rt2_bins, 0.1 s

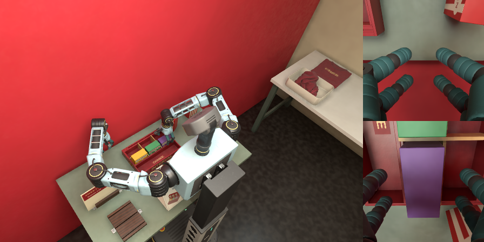R 432 -108 97, 0 0 -100, 100 -1 0, 80, tips 19 -48 131, 19 48 131, -19 48 131, -19 -48 131. L 551 261 176, 0 0 -100, 1 100 0, 26, tips 19 21 131, 19 -21 131, -19 -20 131, -19 21 131. Base. Camera -325 562 1548, 43 -45 -78, -64 -76 9

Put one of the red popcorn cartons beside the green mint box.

0 132 123 139 128 128 116 72 128 128 128 128 128 128 128 128 128 128 128 128 128 128 128 128 128 128 196 128 128 128 128 128 128 128 128 128 128 128 128 128 128 128
